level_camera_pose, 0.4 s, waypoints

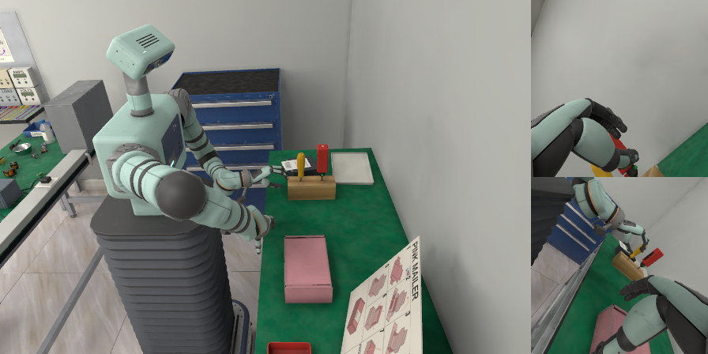R -48 769 842, 4 99 14, 34 -14 93, 81, tips 13 -10 103, 18 89 104, 4 90 105. L 18 743 1107, 81 57 15, -56 82 -10, 26, tips 13 -20 105, 18 -58 105, 3 -59 105. Base. Camera 1745, -3 55 84, 100 6 0
R488692461504599514534486593081t500500500i500500500m500500500 L504686527581557515444582490026t500500500i500500500m500500500 B500500500

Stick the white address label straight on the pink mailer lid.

R488692461504599513534486593081i500501501m499500500 L504686527581557515444582490027t500501500m500501500 B472615503
